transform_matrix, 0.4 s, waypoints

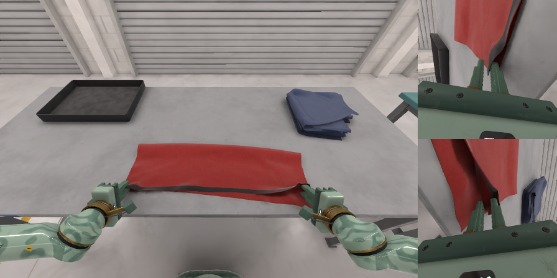R 378 -323 828, 81 1 -59, 59 0 81, 14. L 394 283 829, 81 -1 -59, -59 0 -81, 14. Base. Head 0 49. Camera 152 0 1351, 66 0 -75, 0 -100 0
right matrix: -0.012 0.591 0.806 0.378 1.000 0.002 0.014 -0.323 0.007 0.806 -0.591 0.828; gripper: 0.014
left matrix: -0.008 -0.586 0.810 0.394 -1.000 0.004 -0.007 0.283 0.001 -0.810 -0.586 0.829; gripper: 0.014
base: 0.000 0.000 0.000
head: -0.002 0.850

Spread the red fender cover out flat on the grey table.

right matrix: -0.012 0.591 0.806 0.353 1.000 0.002 0.013 -0.323 0.006 0.806 -0.591 0.846
left matrix: -0.007 -0.585 0.811 0.370 -1.000 0.004 -0.006 0.283 0.000 -0.811 -0.585 0.847; gripper: 0.015
head: -0.005 0.850
